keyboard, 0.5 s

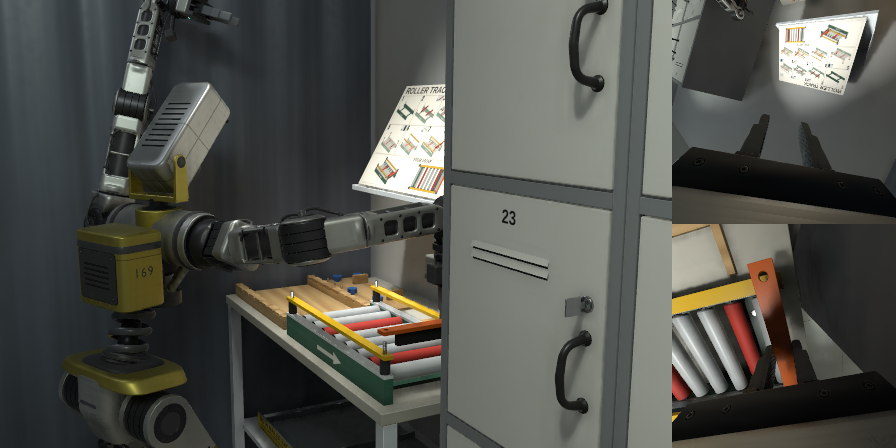R 215 412 1369, 0 100 1, 44 0 -90, 24. L -258 -207 1878, 93 28 -25, 22 13 97, 41. Camera 551, 0 16 99, 100 1 0

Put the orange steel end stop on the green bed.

R> f3 x24
